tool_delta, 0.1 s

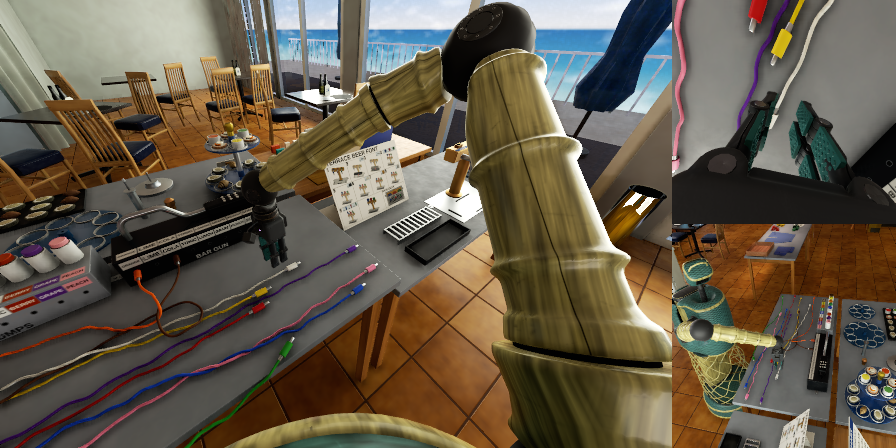R -181 526 511, 0 100 0, -71 0 70, 28. Base. Camera 1427, 0 62 78, 100 0 0

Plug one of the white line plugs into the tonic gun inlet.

R478486513500500513500 B500500500
